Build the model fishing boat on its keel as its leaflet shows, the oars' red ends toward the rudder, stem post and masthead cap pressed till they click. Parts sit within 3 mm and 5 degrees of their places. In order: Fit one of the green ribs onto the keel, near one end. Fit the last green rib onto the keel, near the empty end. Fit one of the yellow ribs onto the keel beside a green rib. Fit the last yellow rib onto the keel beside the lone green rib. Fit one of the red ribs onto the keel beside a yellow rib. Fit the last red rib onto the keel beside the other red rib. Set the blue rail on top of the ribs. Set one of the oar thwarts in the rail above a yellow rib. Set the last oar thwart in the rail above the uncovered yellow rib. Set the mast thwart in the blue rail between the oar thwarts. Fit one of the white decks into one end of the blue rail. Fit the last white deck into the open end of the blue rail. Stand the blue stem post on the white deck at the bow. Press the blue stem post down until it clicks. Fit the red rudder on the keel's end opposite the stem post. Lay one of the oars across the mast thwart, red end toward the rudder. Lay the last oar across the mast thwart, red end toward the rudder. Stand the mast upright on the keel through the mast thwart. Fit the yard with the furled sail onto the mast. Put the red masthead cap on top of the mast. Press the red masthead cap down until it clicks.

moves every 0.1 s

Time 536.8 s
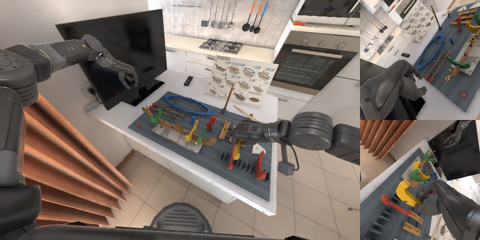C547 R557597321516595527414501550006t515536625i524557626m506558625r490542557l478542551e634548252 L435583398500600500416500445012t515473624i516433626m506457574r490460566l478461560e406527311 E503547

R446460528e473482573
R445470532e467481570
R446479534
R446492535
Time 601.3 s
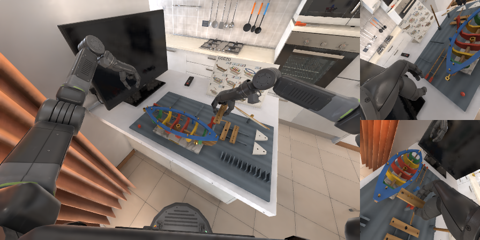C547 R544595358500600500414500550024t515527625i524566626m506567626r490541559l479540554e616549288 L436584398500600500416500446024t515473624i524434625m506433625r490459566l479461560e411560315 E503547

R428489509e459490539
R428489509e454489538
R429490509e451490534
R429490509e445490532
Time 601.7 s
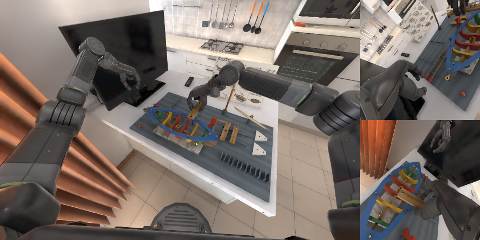C547 R515592362500600500414500550024t515527625i524566626m506567626r490541559l479540554e598546303 L436585398500600500416500446024t515473624i524434625m506433625r490459566l479461560e411561315 E503547

R429492508e442494528
R432499507e442498523
R439510507e445505518
R453524506e455512512
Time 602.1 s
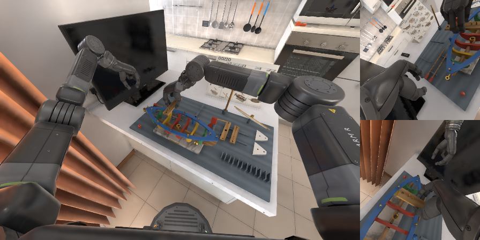C547 R488591366500600500414501550024t515527625i524566626m506567626r490541559l479540554e575544313 L436584398500600500416500446024t515473624i524434625m506433625r490459566l479461560e412561315 E503547

R470531504
R485527502
R496517500
R501506499
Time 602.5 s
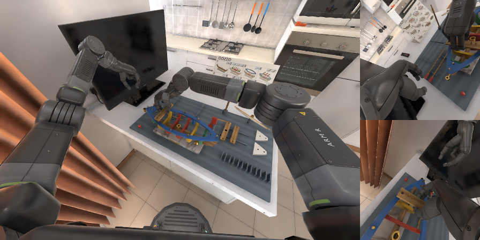C547 R479602367500600500414500550024t515527625i524566626m506567626r490541559l479540554e567549315 L436584398500600500416500446024t515473624i524434625m506433625r490459566l479461560e412561315 E503547

hold
hold
hold
hold
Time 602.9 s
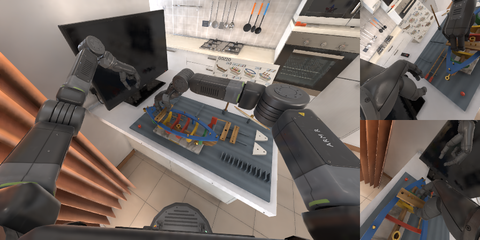C547 R479602367500600500414500550024t515527625i524566626m506567626r490541559l479540554e567549315 L436584398500600500416500446024t515473624i524434625m506433625r490459566l479461560e412561315 E503547

hold
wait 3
R502499498
hold
R502499498
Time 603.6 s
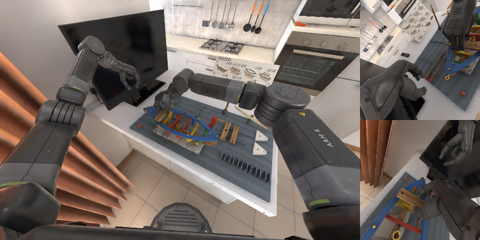C547 R479602367500600500414500550024t515527625i524566626m506567626r490541559l479540554e567549315 L436584398500600500416500446024t515473624i524434625m506433625r490459566l479461560e412561315 E503547

hold
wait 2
R501500499499501501500
R501502499498502502500
R501504499
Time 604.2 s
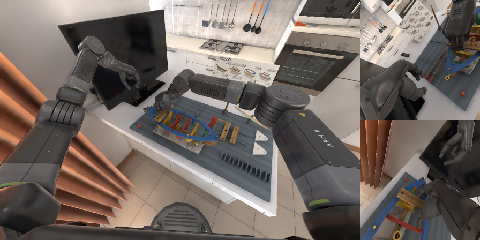C547 R479603367499600499414500551024t515527625i524566626m506567626r490541559l479540554e567550315 L436584398500600500416500446024t515473624i524434625m506433625r490459566l479461560e412561315 E503547

R501504499500501502500
R501504499500500501500
R501504498
hold
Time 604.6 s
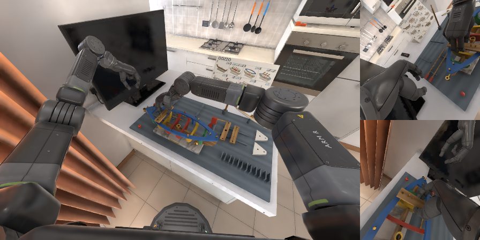C547 R479605367497600498415499552024t515527625i524566626m506567626r490541559l479540554e568552315 L436584398500600500416500446024t515473624i524434625m506433625r490459566l479461560e412561315 E503547

hold
R501499499
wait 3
R501500499
R501502499
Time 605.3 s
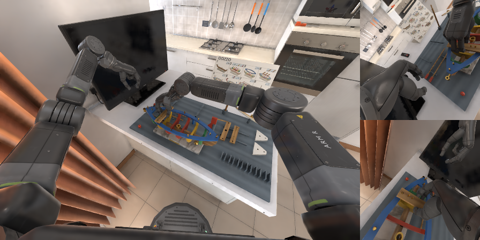C547 R479606367497600498415499552024t515527625i524566626m506567626r490541559l479540554e568552315 L436584398500600500416500446024t515473624i524434625m506433625r490459566l479461560e412561315 E503547

R501504499
R501504498t501505499i500497499m500498499
Rt500502500i500499500m500499500
Rt500499500i500501500m500501500
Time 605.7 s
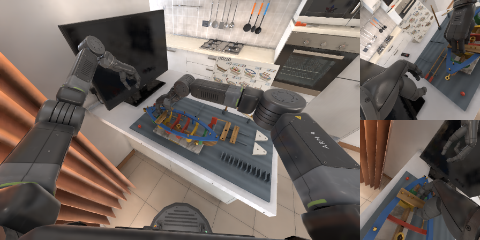C547 R479607367498600498415499552026t515526625i524567626m506567626r490541559l479540554e567553315 L436584398500600500416500446024t515473624i524434625m506433625r490459566l479461560e412561315 E503547

Rt500499500i500501500m500502500
Rt500498500i500502500m500502500
R501499499t500498500i500503500m500503500
Rt500496500i500504500m500503500
Rt500498500r500500502l500500502
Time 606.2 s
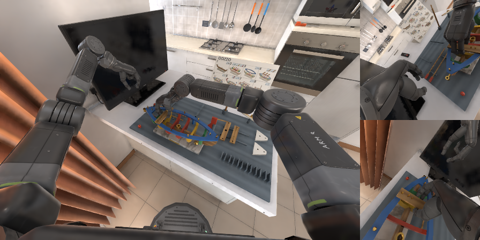C547 R479607367498600498415499552033t515523625i524571626m506571626r490541559l479540554e567553315 L436584398500600500416500446024t515473624i524434625m506433625r490459566l479461560e412561315 E503547

Rr500498503l500498503
Rr500498503
R501498499i500499500r500499503l501499503
R501492499m500499500
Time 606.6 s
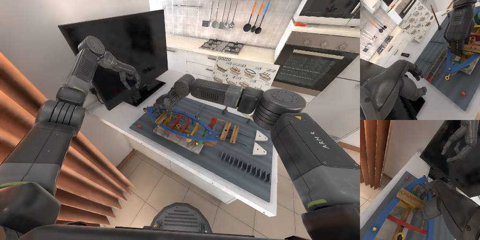C547 R479607367498600498415499552034t515522625i524571626m506571626r490539563l479538558e567553315 L436584398500600500416500446024t515473624i524434625m506433625r490459566l479461560e412561315 E503547

R502484498i500499499r500500502
R505473498r500500502l500500501
R510467498e509483499
R523473497r500501501l500501501e520486496
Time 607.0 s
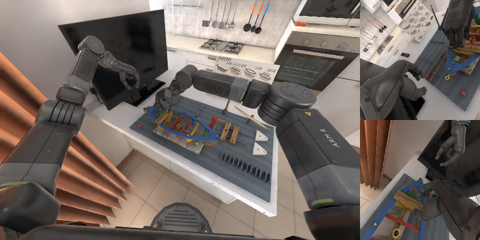C547 R482596367497600499415498552033t515522625i524570625m506571626r491539566l479538559e569548314 L436584398500600500416500446024t515473624i524434625m506433625r490459566l479461560e412561315 E503547

R537486495e532492492
R554497494e544499488
R565504494500499500500e551506482
R570505493e553507478
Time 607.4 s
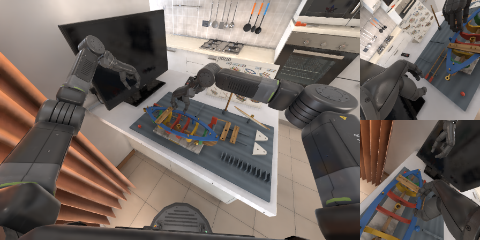C547 R503596365497600499414498551033t515522625i524571625m506571626r491540566l479539560e586547309 L436584398500600500416500446024t515473624i524434625m506433625r490459566l479461560e412561315 E503547

R572508492500499499500
R572508492
R571506492500500499500
R572507492e539506468
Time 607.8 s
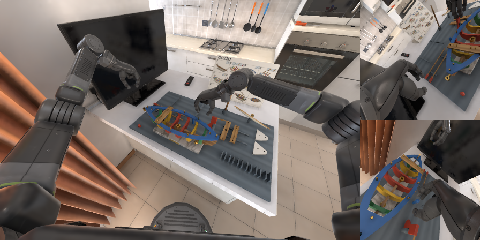C547 R532598362498600500414499551033t515522625i524571625m506571626r491540566l479539560e606550297 L436583398500600500416500446024t515473624i524434625m506433625r490459566l479461560e411560315 E503547

R572507493500500499500e535503467
R572507493
R570508493500499499500
R568506493
